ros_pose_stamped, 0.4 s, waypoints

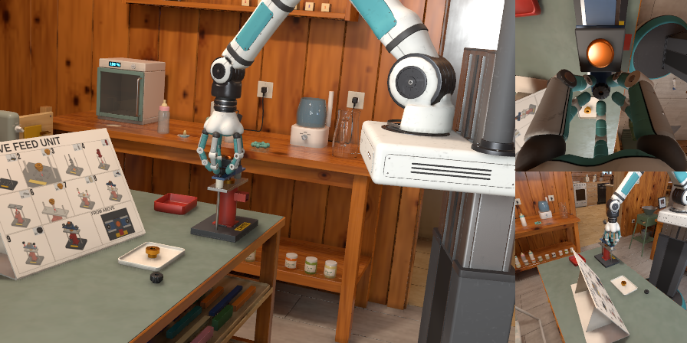R 505 -260 194, 0 0 -100, -35 94 0, 37, tips 0 -26 147, 25 -8 147, 16 21 146, -16 22 147, -25 -8 146. Camera 313 1421 565, 6 -97 -22, -99 -7 8
pose: {position: {x: 0.5054, y: -0.2597, z: 0.1944}, orientation: {x: -0.177, y: 0.984, z: 0.001, w: 0.001}}
gripper: {position: 0.0372}
thumb: {thumb_x: 0.0000, thumb_y: -0.0264, thumb_z: 0.1467}
index: {index_x: 0.0255, index_y: -0.0076, index_z: 0.1465}
middle: {middle_x: 0.0157, middle_y: 0.0213, middle_z: 0.1464}
ring: {ring_x: -0.0159, ring_y: 0.0217, ring_z: 0.1465}
little: {little_x: -0.0248, little_y: -0.0082, little_z: 0.1462}

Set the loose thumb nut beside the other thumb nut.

pose: {position: {x: 0.5048, y: -0.2593, z: 0.1916}, orientation: {x: -0.178, y: 0.984, z: 0.000, w: 0.001}}
gripper: {position: 0.0299}
thumb: {thumb_x: 0.0000, thumb_y: -0.0204, thumb_z: 0.1467}
index: {index_x: 0.0209, index_y: -0.0062, index_z: 0.1464}
middle: {middle_x: 0.0127, middle_y: 0.0174, middle_z: 0.1464}
ring: {ring_x: -0.0129, ring_y: 0.0178, ring_z: 0.1465}
little: {little_x: -0.0208, little_y: -0.0062, little_z: 0.1462}
